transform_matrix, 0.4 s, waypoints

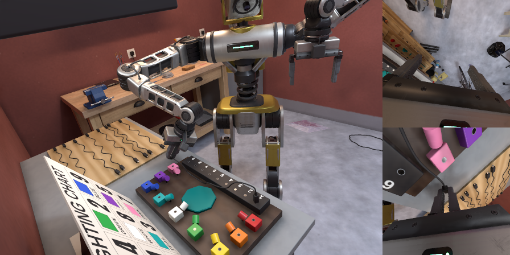R 383 -267 47, -7 -53 -85, 52 -74 42, 11. L 262 219 260, 0 0 -100, 0 100 0, 110. Base. Camera 1038 44 524, -84 -27 -47, -23 96 -15
right matrix: 0.849 0.524 -0.066 0.383 0.415 -0.739 -0.530 -0.267 -0.326 0.423 -0.846 0.047; gripper: 0.011
left matrix: -1.000 0.000 0.000 0.262 0.000 1.000 0.000 0.219 0.000 0.000 -1.000 0.260; gripper: 0.110
base: 0.000 0.000 0.000

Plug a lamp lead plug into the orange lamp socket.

right matrix: 0.879 0.449 0.159 0.442 0.477 -0.830 -0.291 -0.203 0.002 0.331 -0.944 0.174; gripper: 0.000
